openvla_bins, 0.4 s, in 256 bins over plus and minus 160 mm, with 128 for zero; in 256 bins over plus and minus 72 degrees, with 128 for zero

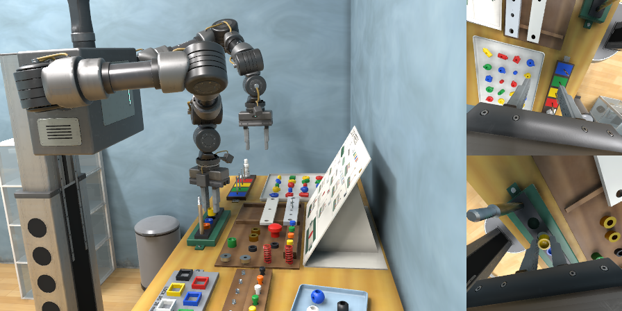R -64 154 1300, 6 97 23, 87 6 -49, 23. L 82 -32 1515, 6 97 23, -98 1 18, 54. Base. Camera 502, -6 -97 -23

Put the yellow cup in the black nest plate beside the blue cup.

127 130 130 128 128 128 0 128 128 128 128 128 128 124 128 128 128
